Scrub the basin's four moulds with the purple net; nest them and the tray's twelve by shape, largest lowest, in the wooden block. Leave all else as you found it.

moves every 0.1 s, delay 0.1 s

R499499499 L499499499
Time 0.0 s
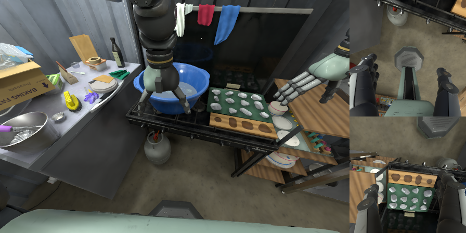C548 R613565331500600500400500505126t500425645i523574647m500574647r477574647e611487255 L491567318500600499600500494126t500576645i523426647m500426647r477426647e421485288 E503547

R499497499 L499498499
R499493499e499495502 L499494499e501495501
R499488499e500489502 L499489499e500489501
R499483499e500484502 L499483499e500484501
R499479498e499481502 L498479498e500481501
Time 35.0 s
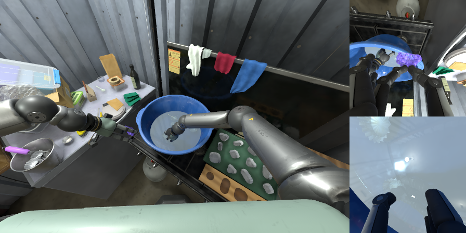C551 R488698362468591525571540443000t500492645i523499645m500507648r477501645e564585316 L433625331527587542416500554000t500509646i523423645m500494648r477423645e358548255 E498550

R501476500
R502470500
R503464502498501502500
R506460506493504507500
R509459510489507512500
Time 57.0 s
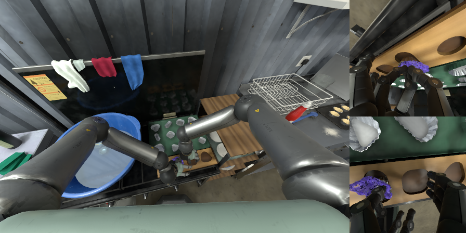C551 R520695319515599503597485521087t500446645i523550647m500550647r477550647e564575320 L504692308523587544411500546000t500509645i523423645m500494648r477423645e424591308 E498550

R479502494t500502501 L481500495
hold
R509503500 L509499502
R525503504t500495500 L521499505
R525503504t500496500 L519499503
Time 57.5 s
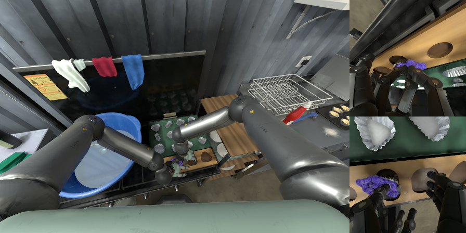C551 R518695318515599504597485521084t500449645i523550647m500550647r477550647e562576320 L503692308523587544411500546000t500509645i523423645m500494648r477423645e422589308 E498550

R511503500
R492502496 L492500498e497494502
R478502493t500503500 L479500495e489488503
R479502494t500502500 L481499496e489489503
hold
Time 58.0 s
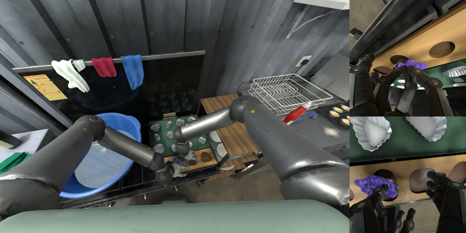C551 R516695317515599503596484521082t500450645i523550647m500550647r477550647e561576320 L501692307523587544411500546000t500509645i523423645m500494648r477423645e422589309 E498550

R509502501 L509499502
R525502504 L521500504
R524502503t500497500 L520499503
hold
R492502497 L492499498
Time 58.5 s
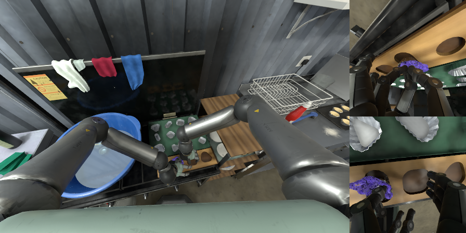C551 R522695319515599504597485521087t500445644i523550647m500550647r477550647e566575320 L506692308523587544411500546000t500509645i523423645m500494648r477423645e424591308 E498550

R477502494t500502501 L478500495
R478502493t500502501 L480500496
R491502496 L493499498
R510502501 L509499501e508502501
R526502504t500496501e512495501 L522499504e516507500
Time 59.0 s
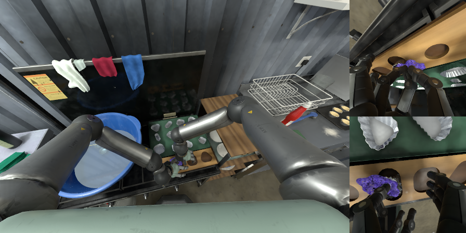C551 R517695318515599503596484521083t500450645i523550647m500550647r477550647e563576320 L502692308523587544411500547000t500509645i523423645m500494648r477423645e423589309 E498550

R524503504t500497500e511497500 L520500504
Rt500498500e501500500
R493503496 L491499497
R477502493t500502501 L478499495
R478502494 L481499496
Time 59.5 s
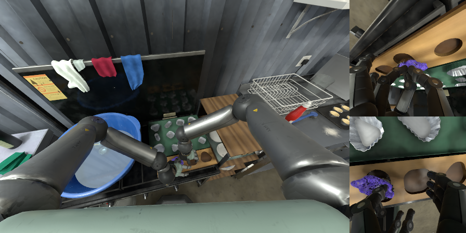C551 R519695318515599503597485521085t500447645i523550647m500550647r477550647e564574320 L503692308523587544411500546000t500509645i523423645m500494648r477423645e424591308 E498550

hold
R509503500t500495500 L509500502
R525503504 L521500504
R524503504t500496499 L519499503e514507499
hold
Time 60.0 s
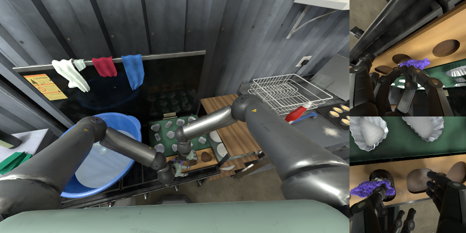C551 R521695319515599503597485521088t500445645i523550647m500550647r477550647e564575320 L506692308523587544411500546000t500509645i523423645m500494648r477423645e424591308 E498550

R493502497t500502500 L492499499
R477502493t500503500 L479500495
R478502494t500503501 L481500495
R490502496
R509502501 L509499502
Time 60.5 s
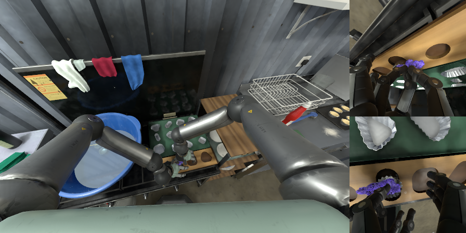C551 R516695317515599503596484521081t500452645i523550647m500550647r477550647e560576320 L501692307524587544411500546000t500509645i523423645m500494648r477423645e422589309 E498550

R525502504t500495500 L522499504
R524502504t500496500 L519499503
R512503501t500498500
R492502497 L492499498e497494502
R477502493t500503501 L479500495e489488503
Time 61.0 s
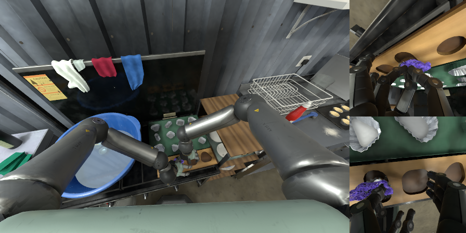C551 R522695319515599503597485521088t500444644i523550647m500550647r477550647e565574320 L506692308523587544411500546000t500509645i523423645m500494648r477423645e424592308 E498550

R479502494 L481500496e489490502
R490502496 Le495496501
Rt500497500 L499499499
hold
Rt500494500
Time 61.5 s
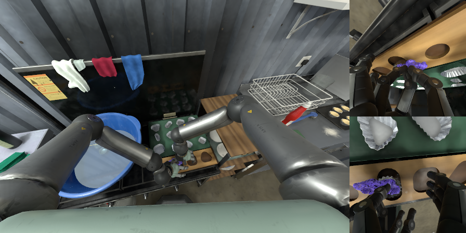C551 R516695317515599503596484521081t500452645i523550647m500550647r477550647e560576320 L500692307523587544411500546000t500509645i523423645m500494648r477423645e421589309 E498550

hold
Rt500493500
hold
R505503500t500492499 L504500500
R518503503t500491499 L516500503
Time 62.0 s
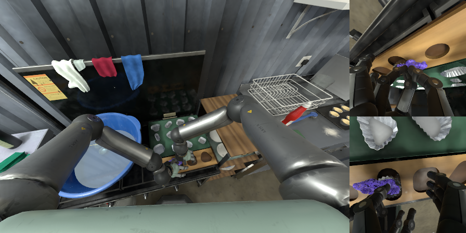C551 R516695317515599503596484521082t500451645i523550647m500550647r477550647e560576320 L500692307523587544411500546000t500509645i523423645m500494648r477423645e421589309 E498550

R525502504 L521499504
R518502502 L514499502
R502502499 L501499500
R483502495t500502501 L485499496e492490503
R476502493t500503501 L479499495
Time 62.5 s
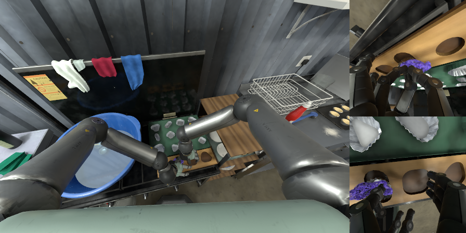C551 R519695318515599503597485521089t500444644i523550647m500550647r477550647e563575320 L503692308523587544411500546000t500509645i523423645m500494648r477423645e422590308 E498550

R483502495t500502501 L486499497
R499502498t500499500 L500500499
R518503502t500497500 L515500503
R525503504t500496500 L521500504
R519502502 L515499502
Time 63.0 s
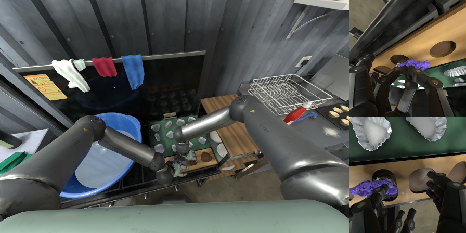C551 R520695318515599503597485521086t500446645i523550647m500550647r477550647e563575320 L504692308523587544411500546000t500509645i523423645m500494648r477423645e423590308 E498550

R503502499 L500499499
R484502495t500502501 L485499496
R476502493t500503501 L478499495e488488503
R483502495 L485500497
R499503499t500498500 L500500499
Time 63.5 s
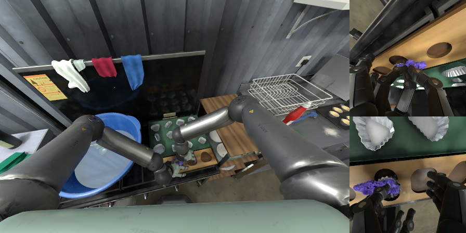C551 R516695317515599503596484521082t500451645i523550647m500550647r477550647e561576320 L500692307523587544411500546000t500509645i523423645m500494648r477423645e422589309 E498550

R519503503t500496500 L516500503
R527503504t500495500 L522499504
R519503502t500498500 L515499502
R503502499 L501499500
R484502495t500502500 L485500496
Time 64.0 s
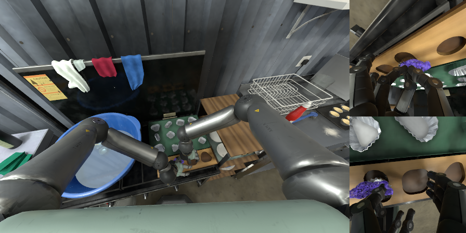C551 R521695319514599503597485521088t500445645i523550647m500550647r477550647e565575320 L505692308523587544411500546000t500509645i523423645m500494648r477423645e424592308 E498550

R476502493t500503500 L478499495e488488503
R484502495 L486499497
R500502498 L500500499
R518502503 L516500503
R526502504t500496501 L522499504
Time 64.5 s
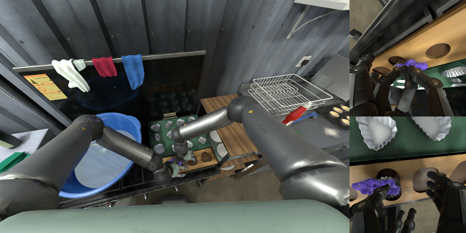C551 R519695318515599503596484521084t500449644i523550647m500550647r477550647e563576320 L503692308523586544411500546000t500509645i523423645m500494648r477423645e423590308 E498550

R519502502 L514499502
R503502499 L500499500
R484502495 L485500496
R476502493t500502501 L479500495e488488503
R483503495t500501500 L485499496e493491503
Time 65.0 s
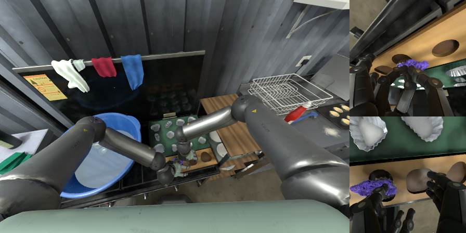C551 R518695318515599503597485521084t500448645i523550647m500550647r477550647e564575320 L502692308523587544411500546000t500509645i523423645m500494648r477423645e422591308 E498550

R499503499t500498500 L500499499e501498501
R519503502t500496500 L516500503e510507499
R527503504t500495500 L522500504e514510498
R520503502 L515499502
R503502499 L500499500
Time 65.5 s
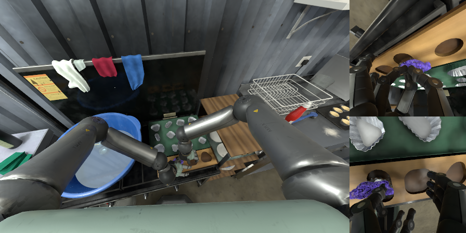C551 R522695319514599503597485521088t500445645i523550647m500550647r477550647e566575320 L506692309523587544411500546000t500509645i523423645m500494648r477423645e425592308 E498550

R484502495t500502500 L484499496
R476502493t500503500 L478499495
R483502495 L486500497
R499502499 L501500499
R519502503t500496500 L516499503
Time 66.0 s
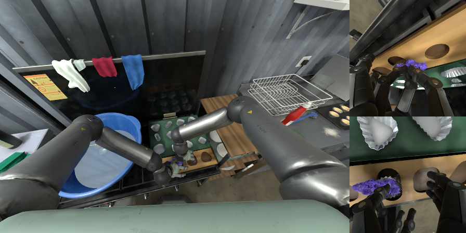C551 R516695317515599503596484521081t500451645i523550647m500550647r477550647e561576320 L501692307523587544411500546000t500509645i523423645m500494648r477423645e421589308 E498550

R527502504 L522499504e515508500
R518502502t500497501 L514500502
R502502499t500500501 L500499500
R484502495 L484499496
R476502493t500502501 L479499495
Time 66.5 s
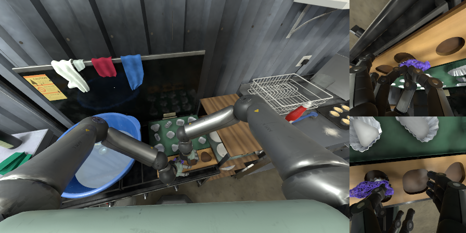C551 R521695319515599504597485521086t500446645i523550647m500550647r477550647e565575320 L504692308523587544411500546000t500509645i523423645m500494648r477423645e424591308 E498550

R484503495 L486500497
R499503499t500498500 L500500499
R519503503t500496500 L516500503
R526503504t500495500 L522500504
R519503502t500498500 L514499502
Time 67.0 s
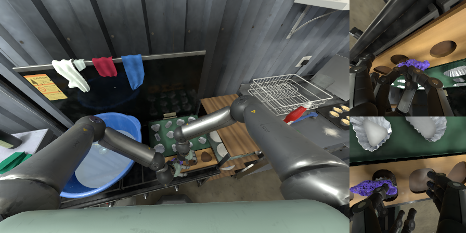C551 R521695319515599503597485521087t500446645i523550647m500550647r477550647e566575320 L505692308523587544411500546000t500509645i523423645m500494648r477423645e424592308 E498550

R503502499 L500499500e502497502
R484502495t500501500 L484499496e492490503
R476502493t500502500 L479499495
R484502494 L485500496
R499502498t500498500 L500500499
